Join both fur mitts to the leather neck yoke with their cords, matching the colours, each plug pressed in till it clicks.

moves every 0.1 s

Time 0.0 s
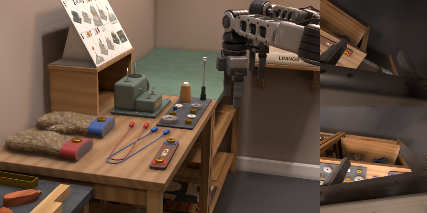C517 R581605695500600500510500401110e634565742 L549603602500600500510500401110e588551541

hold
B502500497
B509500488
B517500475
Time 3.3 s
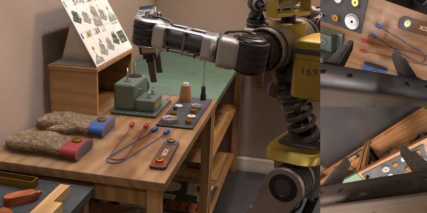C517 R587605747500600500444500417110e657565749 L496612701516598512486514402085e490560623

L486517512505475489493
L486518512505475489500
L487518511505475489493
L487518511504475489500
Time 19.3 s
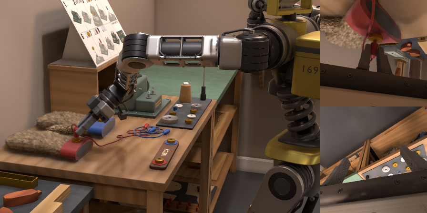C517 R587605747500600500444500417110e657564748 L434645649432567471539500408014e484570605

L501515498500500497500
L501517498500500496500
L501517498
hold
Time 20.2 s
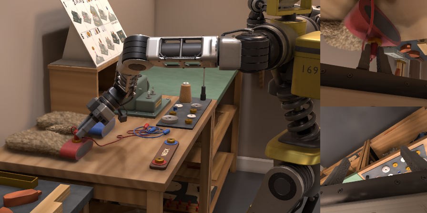C517 R587606747500600500444500417110e657565748 L434647649432567471539499408014e485571606

L500501500500500500524
L500500500
L501498500
L507490503501500499500
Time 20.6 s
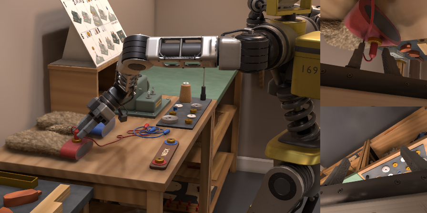C517 R586605747500600500444500417110e657564748 L434647649432567471539499408038e485571606

L516483508502499498500
L526481515506497494500
L535485522511495488500
L538491526514493483500
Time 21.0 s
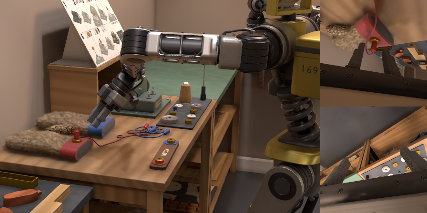C517 R587605747500600500444500417110e657564748 L447639657443579476544505411038e484566605

L539498528516491481503
L539501528518491480500
L539501528519491480500
L538500528518491480500
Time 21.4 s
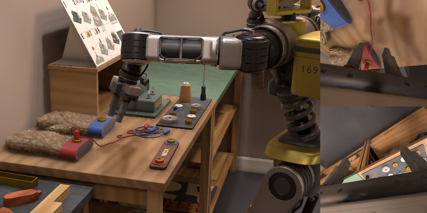C517 R587605747500600500444500417110e657564748 L464639669471596495559513421041e484567603

L539500529518491480500
L539501529518491480500e500510494
L538501528518491480500e500512493
L538501528518492480500e500515492
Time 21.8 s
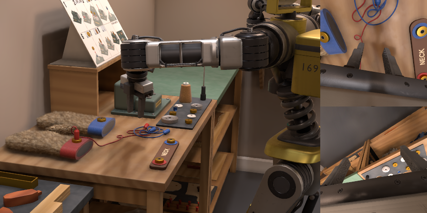C517 R587606746500600500444500417110e657564748 L481639682500598520573513433041e484571601

L539502528518492480503
L539505529519491480500
L538511528518491480500
L534518525516492482500
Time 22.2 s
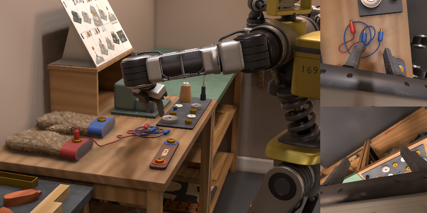C517 R587605747500600500444500417110e657565748 L498642695523585547585506447044e485582598

L530522522514494485500
L522521516511495489500
L514518509507497493500
L506510504504498496500
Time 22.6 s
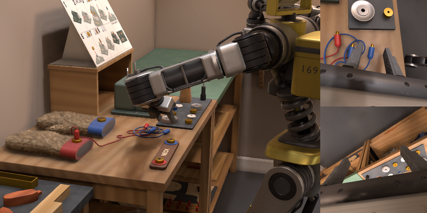C517 R587605747500600500444500417110e657564748 L506651701532574560588500453044e489594597

hold
hold
L500500500
L500502500500501501492
L500511500
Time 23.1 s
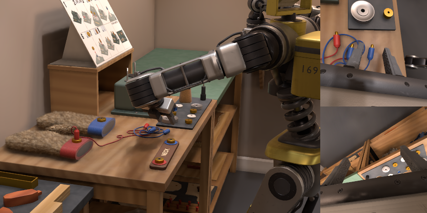C517 R587605747500600500444500417110e657565748 L506652701532573561588501453036e489595597

L501520499500500500487
L501523499
L500521499
L500513499
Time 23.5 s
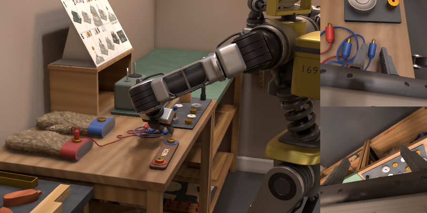C517 R587605747500600500444500417110e657565748 L507661701532573561588500453029e491599598

L500504500
L500502499499500500500
L500502500499500500471
hold
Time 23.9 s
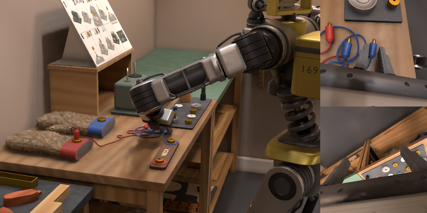C517 R587605747500600500444500417110e657564748 L506661701531573561588501453015e491600598

hold
hold
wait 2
L496489499498503504500
L490475500496506509500
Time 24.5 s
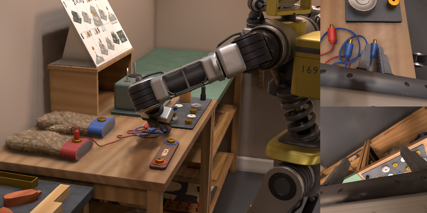C517 R586606747500600500444500417110e657565748 L505658701530575559587504451014e491598599

L483462502493509515500
L479457501491513519500
L474461501490514521500e492459520
L471471501489515522500
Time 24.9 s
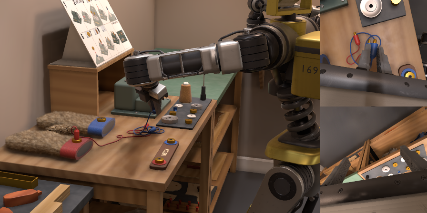C517 R587605747500600500444500417110e657564748 L495641701516589543572519434014e486582605

L470482501489515523500
L469490501490515523500
L468496501490515523500
L468499501490515523500
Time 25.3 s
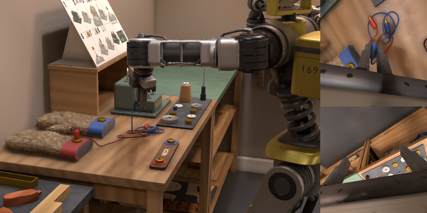C517 R587605747500600500444500417110e657564748 L481637701491596527546528416014e487572614

L468500501490515524500
L468500501490514524500
L468500501489514523500
L468500501489515523500
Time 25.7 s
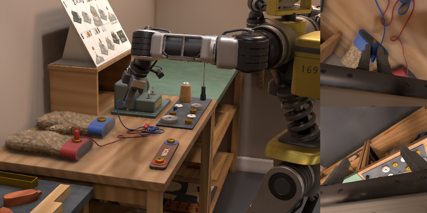C517 R587605747500600500444500417110e657564748 L467637702462591516516523404014e490568622

L468500501490515523500
L468501501490515523500
L470503501490514522500
L473505501491513520500
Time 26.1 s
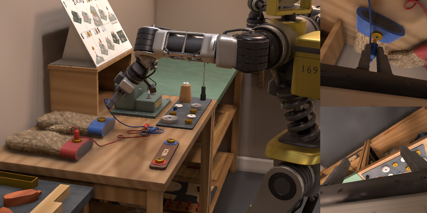C517 R587605747500600500444500417110e657564748 L453638702437576514488508401014e492568627

L479508501493510516500
L486509500495507511500
L493506500
L498502500500501501500
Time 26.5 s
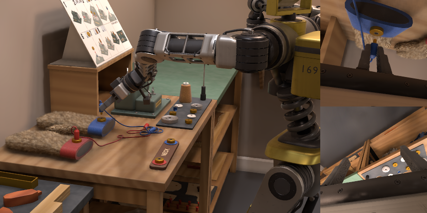C517 R587605747500600500444500417110e657564748 L448641702428568515479500402014e494570630

L500500500
hold
L500501500
L500504500
L501507500
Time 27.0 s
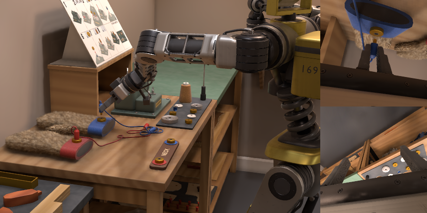C517 R587605747500600500444500417110e657564748 L448641702428568516479500402014e494571630

L501508500
L500507500
L500507500
L501508500500500499500
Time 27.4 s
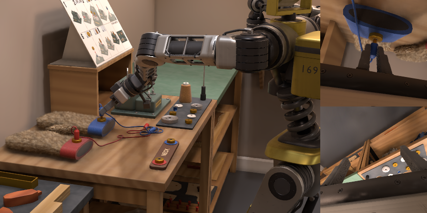C517 R587605747500600500444500417110e657564748 L448645702428568516479500402014e494573630

L501509499
L501512499499500498500
L502515499498500497500
L502519498498500496500
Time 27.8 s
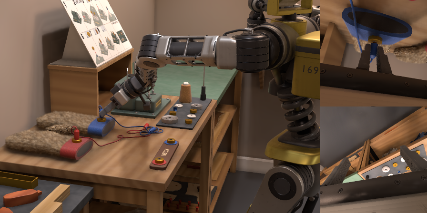C517 R587605746500600500444500417110e657564748 L448646702428568515479500402014e495574631

hold
hold
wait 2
L502509498499500497500
L501505499499500499500
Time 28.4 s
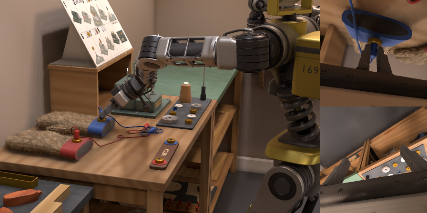C517 R587606746500600500444500417110e657565748 L448647702428568516479500402014e495575631

L501502500
L500501500500500500524
L500500500
L501498500
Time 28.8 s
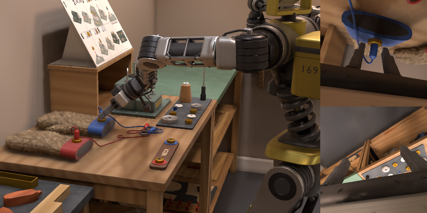C517 R587605747500600500444500417110e657565748 L448647702428568516479500402038e495575631

L508489499500500499500
L517481498501498498500
L522480500505493492500
L523486503510487485500
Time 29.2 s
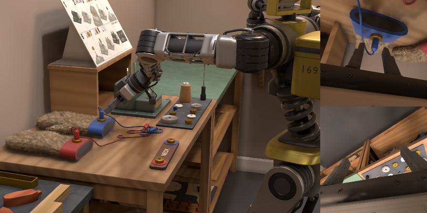C517 R587605747500600500444500417110e657564748 L454641702431571515483505401038e493570629

L520493506512484481500
L517498507513483480500
L516500507513483480500
L516501508513483479503
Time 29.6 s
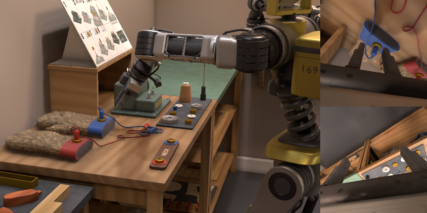C517 R587605747500600500444500417110e657564748 L462639705451586515513525404038e492570628

L516501508513483479500
L516500508513483480500
L516500508513483480500
L516500508513483480500
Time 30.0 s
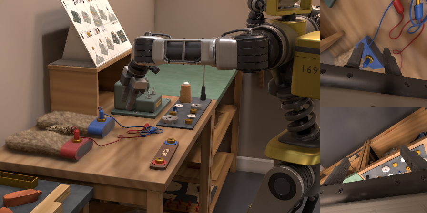C517 R587605747500600500444500417110e657564748 L470639709474594524546534418041e491574625

L516501508513483480500
L516501508514482480500
L516501508514483480500
L516501507513483480503
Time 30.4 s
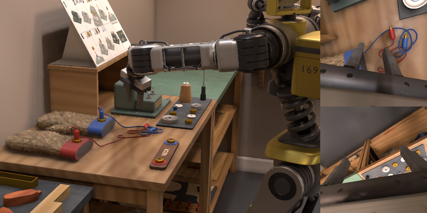C517 R587605747500600500444500417110e657564748 L477639712495592539575530442041e490579620

L516504508513483480500
L516509508513483480500
L515516507513484480500
L514522507512485482500
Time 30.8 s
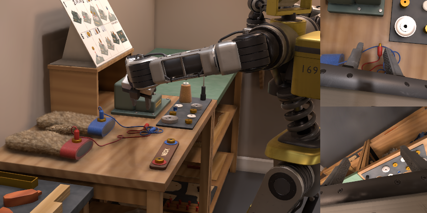C517 R587605747500600500444500417110e657564748 L484643716509581557594512468044e490588613

L511523505509488486500
L508519504507492491500
L504511502504496496500
L501504500501499499500
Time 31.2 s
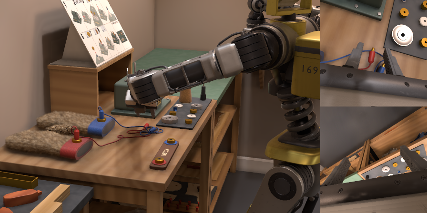C517 R587605747500600500444500417110e657564748 L487651717512573567598500482044e492596611

hold
hold
L499510496500501500492
L498520492500501500485
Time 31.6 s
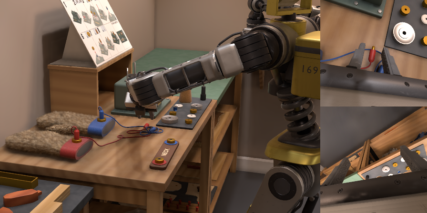C517 R587605747500600500444500417110e657564748 L487654716513573567598500481030e493597610

L499524494
L500520498
L501512500
L500504500
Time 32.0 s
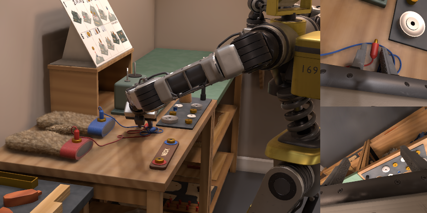C517 R587605747500600500444500417110e657564748 L487661715513573567598500481029e495601610

hold
L500500500500500500471
hold
hold
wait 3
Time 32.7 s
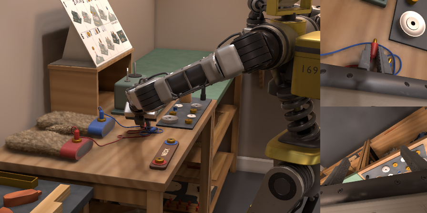C517 R587605747500600500444500417110e657564748 L487661715513573567598500481014e495601610

L501489494496501502500e492486497
L502477486492503504500
L503468474487505508500
L506467462481507510500
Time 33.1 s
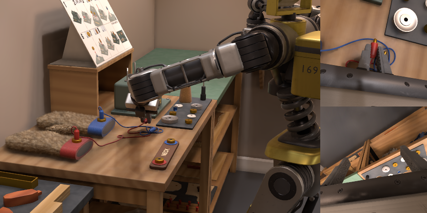C517 R586605747500600500444500417110e657564748 L488653709510581558597504477014e490592607

L507473453477508512500
L507483448475509513500
L508492446475509514500
L508497445475509514500
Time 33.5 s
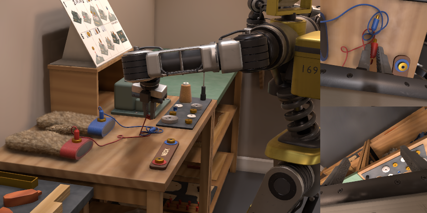C517 R587606747500600500444500417110e657564748 L491644687498597526592512462014e485578602

L508500444474508514500
L508500444474508514500
L508500444475509514500
L509501444474509513500e500488507
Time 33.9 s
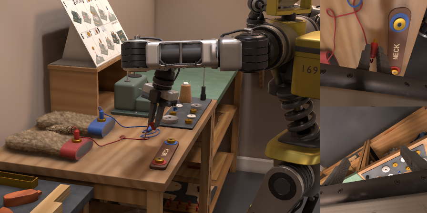C517 R587605747500600500444500417110e657564748 L494644666481598495584514448014e484571602

L509501444474509514500
L508501445474509514500
L508503447476508513500
L508505452478507512500e505498521
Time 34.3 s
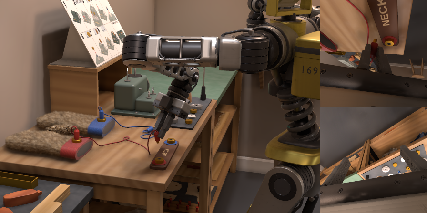C517 R587605747500600500444500417110e657565748 L498645639456581461573507432014e485570607

L506508463482506509500e505499521
L504508476488504506500e504506514
L502506487494501503500
L501502496
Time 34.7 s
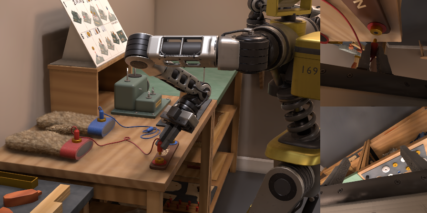C517 R587606747500600500444500417110e657565748 L500647627446568450568500427014e486571613

hold
hold
hold
L499504501
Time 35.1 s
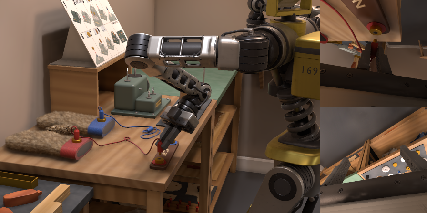C517 R587605747500600500444500417110e657565748 L501648627446568450568500427014e486571613

L498508502
L499509502
L500508501500501500500
L500506500
